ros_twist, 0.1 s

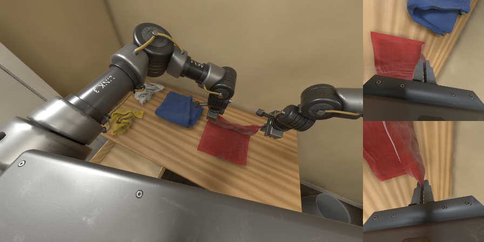R 509 -328 1003, 36 -6 -93, 92 -15 37, 5. L 547 -68 1004, 36 -6 -93, 92 -15 37, 4. Base. Head 12 56. Camera 120 14 1534, 55 12 -83, 21 -98 0

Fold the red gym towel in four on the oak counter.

right_twist: {linear: {x: -0.081, y: 0.016, z: -0.058}, angular: {x: 0.00, y: 0.00, z: 0.00}}
right_gripper: {position: 0.004}
left_twist: {linear: {x: -0.087, y: 0.012, z: -0.060}, angular: {x: 0.08, y: 0.06, z: -0.02}}
left_gripper: {position: 0.000}
cmd_vel: {linear: {x: 0.000, y: 0.000}, angular: {z: 0.00}}
head: {pan: 0.00, tilt: 0.00}
